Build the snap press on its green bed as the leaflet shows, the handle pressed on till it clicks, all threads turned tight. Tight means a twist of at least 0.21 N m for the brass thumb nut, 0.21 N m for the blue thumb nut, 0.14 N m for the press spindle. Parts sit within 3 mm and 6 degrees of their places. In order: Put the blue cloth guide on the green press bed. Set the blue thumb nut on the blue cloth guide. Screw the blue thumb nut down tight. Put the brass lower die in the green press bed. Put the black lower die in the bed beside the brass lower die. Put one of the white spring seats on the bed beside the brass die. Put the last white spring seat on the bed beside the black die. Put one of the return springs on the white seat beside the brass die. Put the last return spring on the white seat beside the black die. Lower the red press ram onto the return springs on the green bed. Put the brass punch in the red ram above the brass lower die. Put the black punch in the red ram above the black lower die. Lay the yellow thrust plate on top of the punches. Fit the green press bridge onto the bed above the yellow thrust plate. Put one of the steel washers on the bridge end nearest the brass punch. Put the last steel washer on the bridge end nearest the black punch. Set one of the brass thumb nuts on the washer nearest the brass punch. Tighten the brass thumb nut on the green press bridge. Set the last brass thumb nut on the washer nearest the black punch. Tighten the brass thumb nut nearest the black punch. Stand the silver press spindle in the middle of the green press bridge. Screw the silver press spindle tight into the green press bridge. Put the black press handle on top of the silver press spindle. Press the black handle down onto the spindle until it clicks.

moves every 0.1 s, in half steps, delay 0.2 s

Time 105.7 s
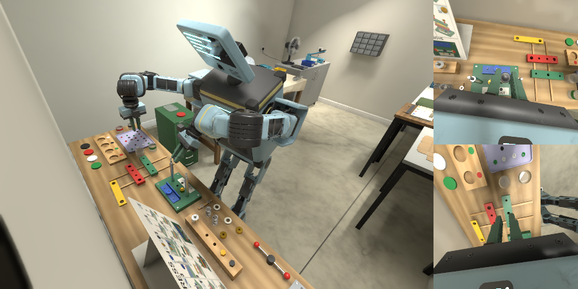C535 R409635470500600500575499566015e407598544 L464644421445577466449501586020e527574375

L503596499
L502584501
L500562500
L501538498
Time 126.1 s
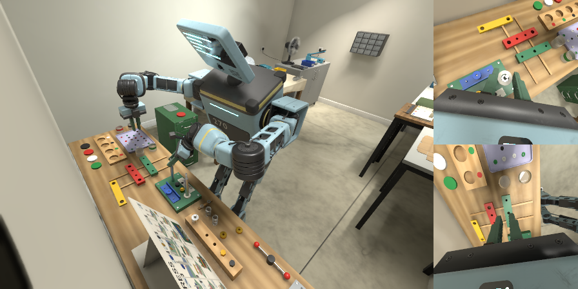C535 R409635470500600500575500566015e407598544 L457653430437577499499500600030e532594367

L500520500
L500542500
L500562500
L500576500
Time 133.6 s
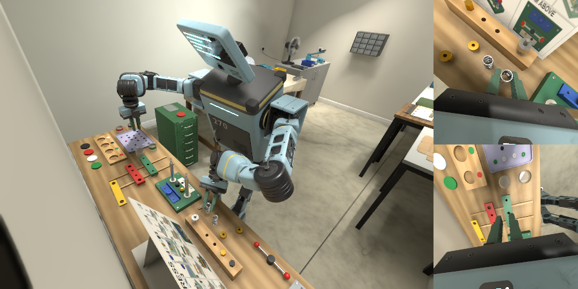C535 R409635470500600500575500566015e407597544 L503675385478577439406500534022e551605357

L453416539500510500500e450420525
L449418541500510500500e452422531
L448418543500510500500e459420533
L449420541500510500500e465416539
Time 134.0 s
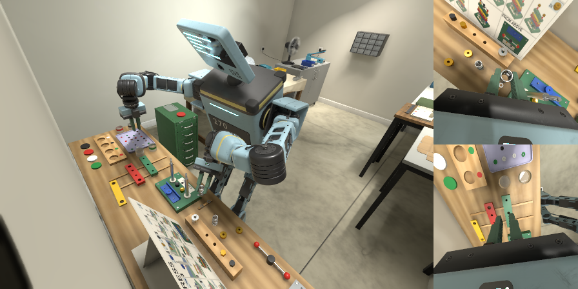C535 R409635470500600500575500566015e407598544 L494656392474576441408500540022e545590360

L449424541500510500500
L451444539500508500500
L458470535502508501500
L475498520
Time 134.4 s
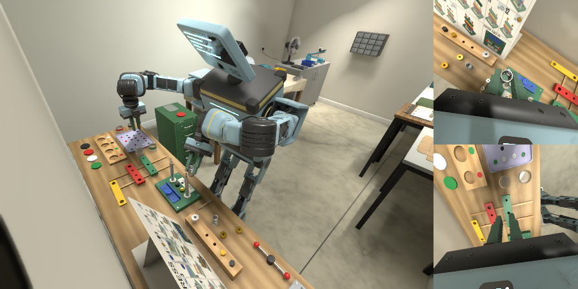C535 R409635470500600500575500566015e407597544 L483639401470576443412500547022e536574368

L491518506
L498518499
L501510498
hold
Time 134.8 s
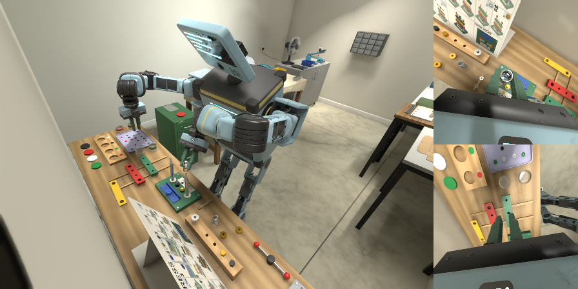C535 R409635470500600500575500566015e407597544 L478639405468577444413500549022e532573371

hold
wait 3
L498516499498500499500
L498534499
L498540499
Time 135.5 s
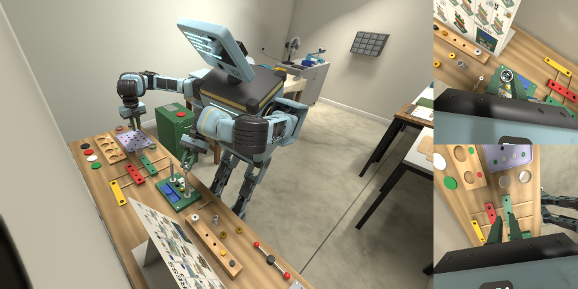C535 R409635470500600500575500566015e407597544 L478640405468577444413499549022e532574371

L500536500
L501526498
L500516500
L500512500
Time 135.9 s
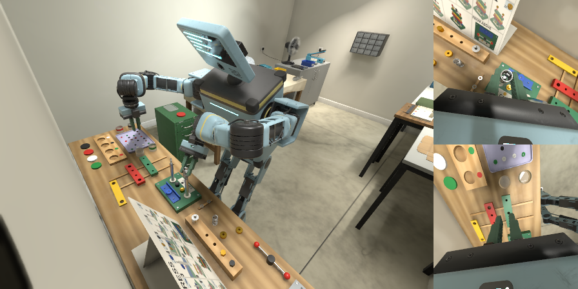C535 R409635470500600500575500566015e407597544 L478648405469576444413500549022e529579371

L500510500
L500506500
hold
hold
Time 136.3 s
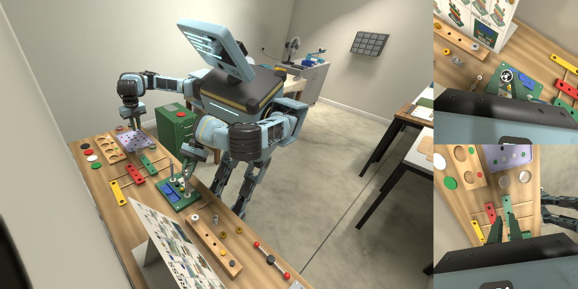C535 R409635470500600500575500566015e407597544 L478651405469577444413500549022e529581371

L500526500
L500554500
L500578500
L500588500
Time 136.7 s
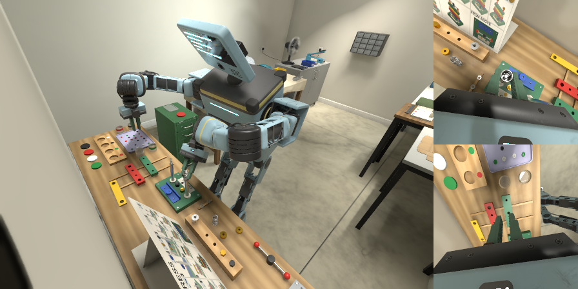C535 R409635470500600500575500566015e407597544 L478653405469577444413500549022e528582372

L501576498
L501556498
L500536500
L500520500500500500510
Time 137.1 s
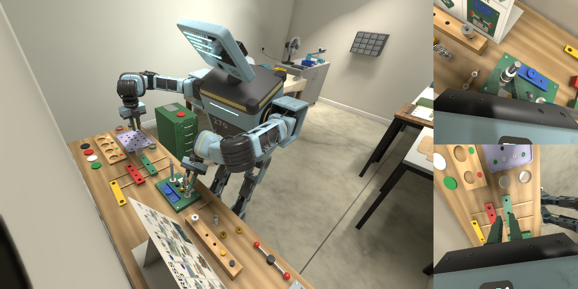C535 R409635470500600500575500566015e407597544 L478670405469576444413500549022e524593373

hold
hold
L500500500
hold
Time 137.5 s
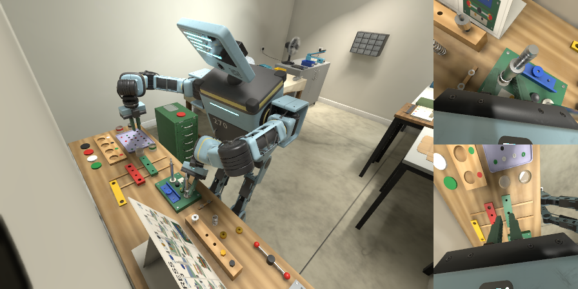C535 R409635470500600500575500566015e407597544 L478676405469576444413500549032e524597373

hold
L500476500
L500450500
L500426500
L500410500
L500402500
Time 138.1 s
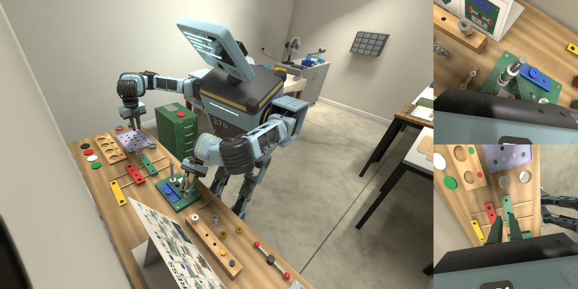C535 R409635470500600500575500566015e407597544 L478670405468577444413500549032e525593373

L503402499500500500503
L513408487500498500500
L526422474498496499500
L546464456498492499500e557468470
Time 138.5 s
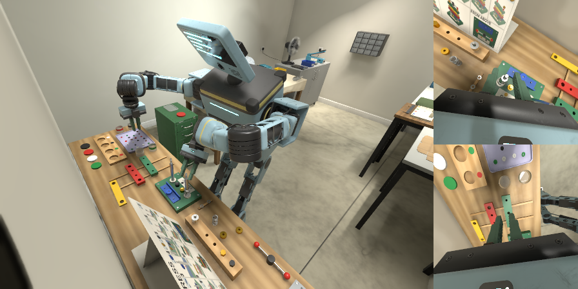C535 R409635470500600500575500566015e407597544 L478649405468576444413500549035e529580371

L560510441500490500500
L564542439500490500500
L561556442500490500500
L559558443500490500500
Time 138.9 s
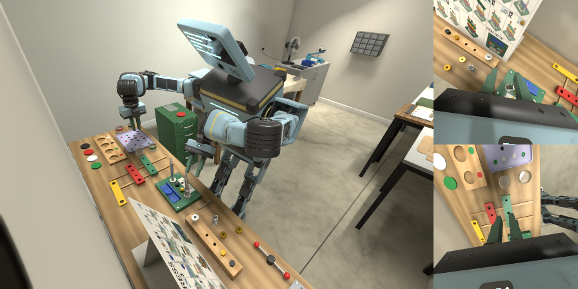C535 R409635470500600500575500566015e407597544 L488641395471576442411500545035e542574365

L558558444500492500500
L559560445500492500500
L555562448500492500500
L539566461500494500500
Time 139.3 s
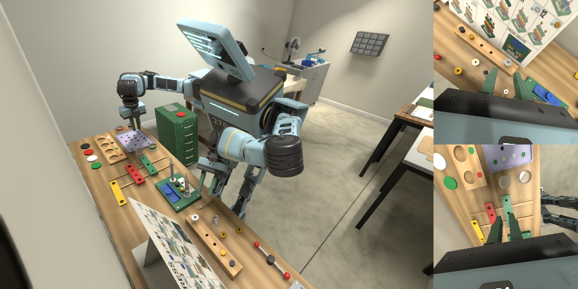C535 R409635470500600500575500566015e407597544 L501653383475576440408500539035e556582357

L524566478500496500500
L512552489e499528497
L504534498
L500516500
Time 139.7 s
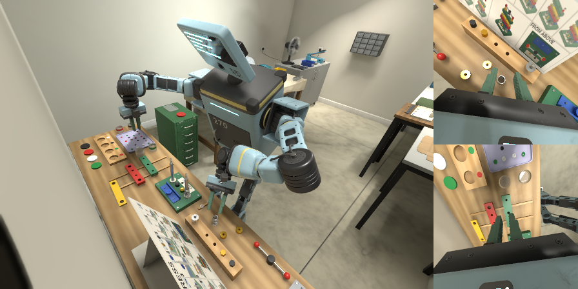C535 R409635470500600500575500566015e407597544 L510668374478576439406500534035e565591353

L500506500
hold
hold
hold
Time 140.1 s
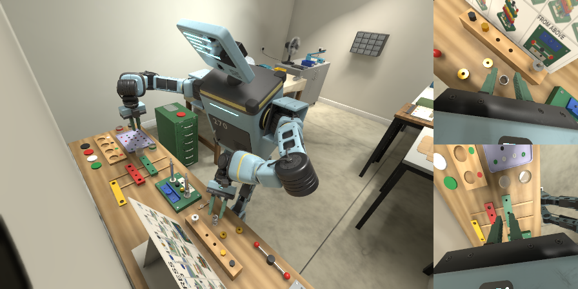C535 R409635470500600500575500566015e407598544 L511673374478576439406500534035e564593353

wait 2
L499514502
L499530504
L501538503500498500500
L500536500
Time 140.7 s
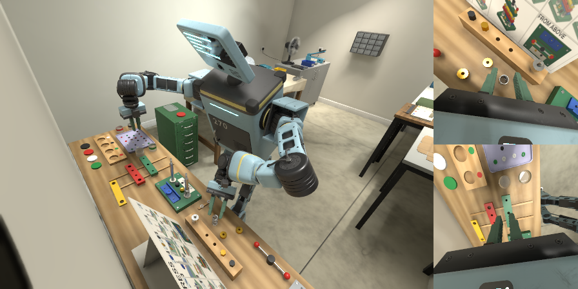C535 R409635470500600500575500566015e407598544 L510674374478576439406500534035e564594353

L500528500
L500520500
L500512500
hold
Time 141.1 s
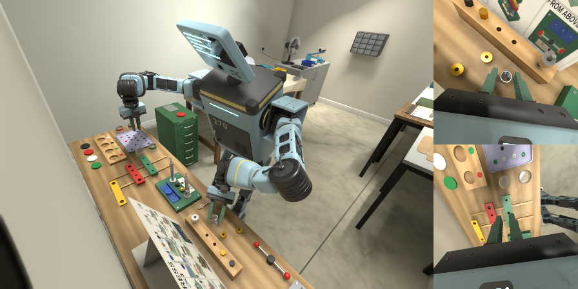C535 R409635470500600500575500566015e407598544 L511681374479576439406500533035e561600354

hold
L500498500500500500483
hold
L500500500
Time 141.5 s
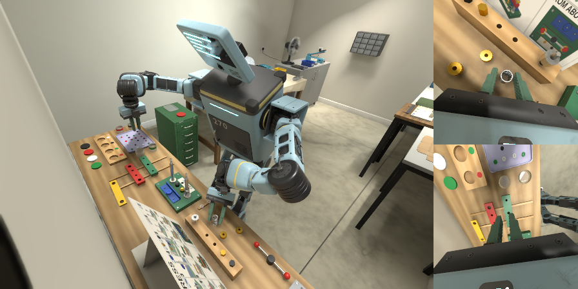C535 R409635470500600500575500566015e407598544 L511683374479576439406500533035e561601354

hold
hold
L500500500500500500494
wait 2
L500476500
L500446500
L499420502
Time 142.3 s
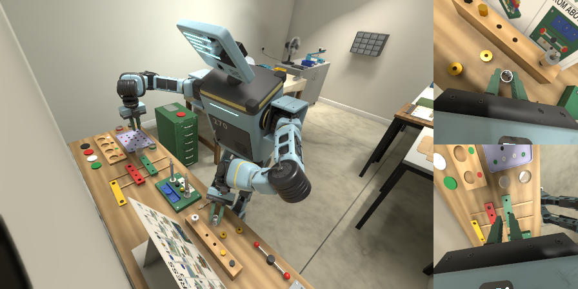C535 R409635470500600500575500566015e407598544 L511683374479576439406500533023e561601354

L499406502e519434500
L493400507501502498500e513426506
L483402515501506498500
L469412530498512499500
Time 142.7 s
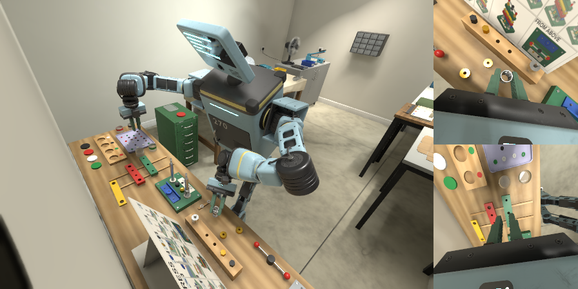C535 R409635470500600500575500566015e407598544 L510667374478576439406500533023e565590353

L453422546498516499500
L442442560500522500500
L431460570500526500500
L427474572500528500500e425476535
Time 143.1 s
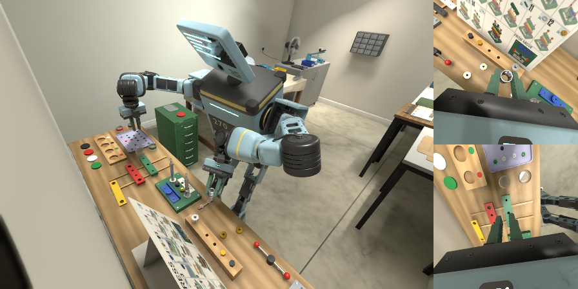C535 R409635470500600500575500566015e407598544 L504647381474576441409501541023e562577356

L425478575500528500500e426480537
L427480576502528501500e433486537
L427482576502528501500e437490538
L428480575500528500500e442490538
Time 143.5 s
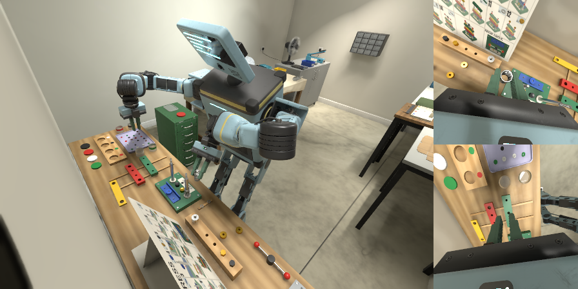C535 R409635470500600500575500566015e407597544 L488640397463576447419501559023e546571364

L428480575500528500500e445492541
L427482576502528501500e449492541
L429484576500528500500
L440500566500524500500
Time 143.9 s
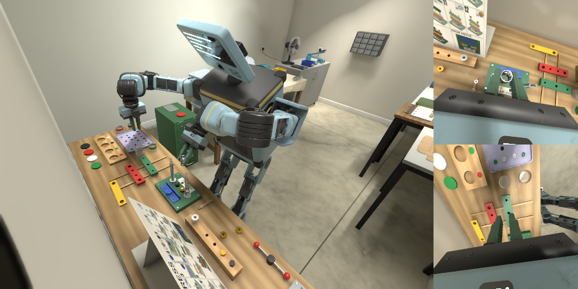C535 R409635470500600500575500566015e407597544 L472636414452577457434501575023e532569373

L453524550500520500500
L473532528
L492528509502504501500
L500518500
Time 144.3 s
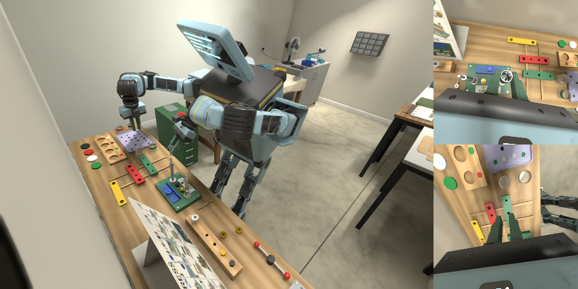C535 R409635470500600500575500566015e407597544 L459636428446577466448501586023e522570381

L501508498
hold
hold
hold
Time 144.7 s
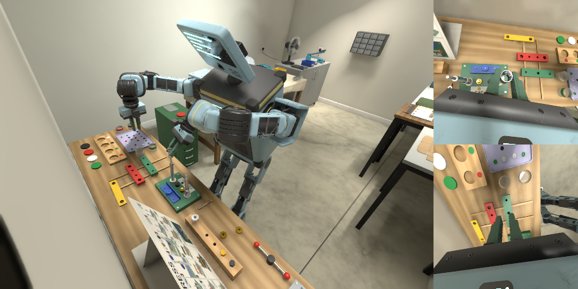C535 R409635470500600500575500566015e407597544 L458640430445577468450500587023e521573382

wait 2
L499516497
L499532494499500502500
L498536496
L498532499
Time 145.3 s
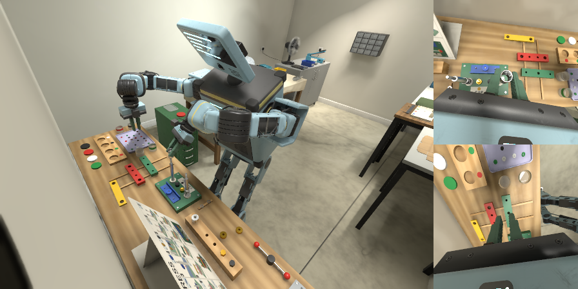C535 R409635470500600500575500566015e407597544 L458642429445577468450500587023e520574381

L500524500
L500516500
L500512500
L500510500
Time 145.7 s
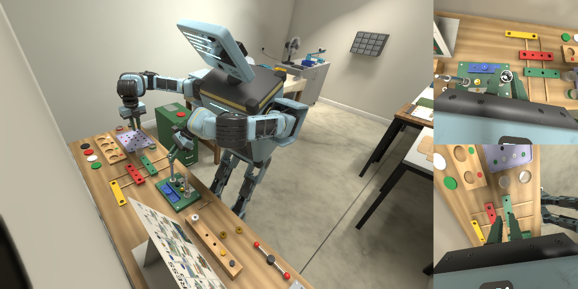C535 R409635470500600500575500566015e407597544 L457649429444576468450500587023e519578382

L500506500
hold
hold
L500526500
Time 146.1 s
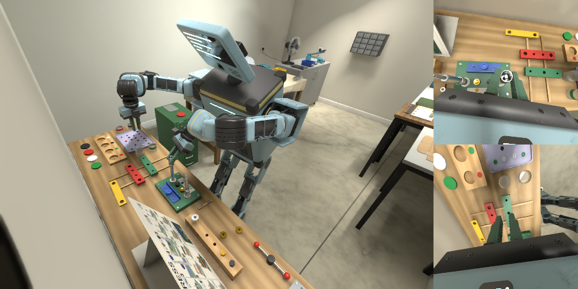C535 R409635470500600500575500566015e407597544 L457651429444576468450500587023e518579382

L500554500
L500578500
L500588500
L500576500
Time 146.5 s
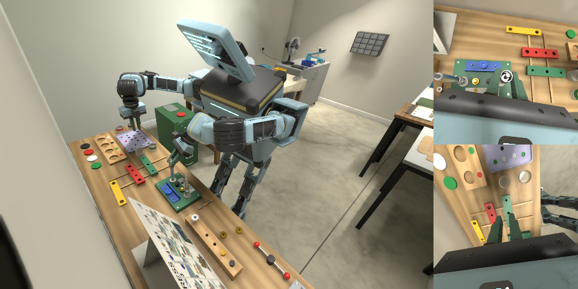C535 R409635470500600500575500566015e407597544 L457657429444576468450500586023e517583382

L502556501
L502536501
L501520498500500500510
L499506497500500500509
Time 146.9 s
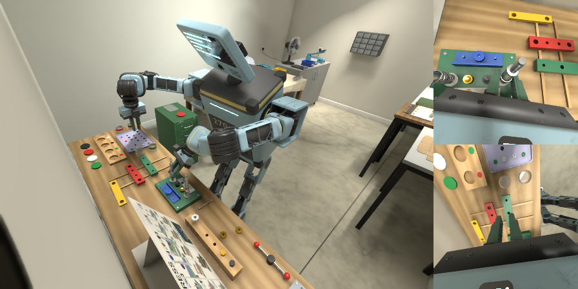C535 R409635470500600500575500566015e407597544 L457673429444576468450500587023e514594384

L500502500
hold
hold
hold
R499518483500500500539 L500474500
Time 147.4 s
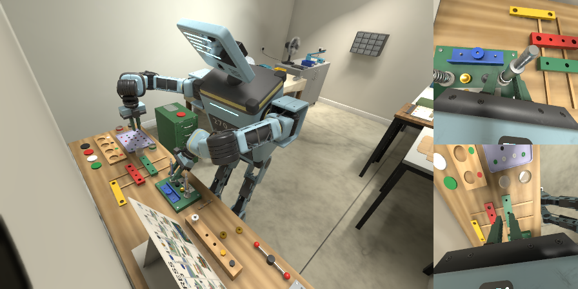C535 R409635470500600500575500566015e407597544 L457676429444576468450500587032e514596384

R498536466 L500444500
R496554447 L499418497
R496564436 L501402498
R498570430 L501396498
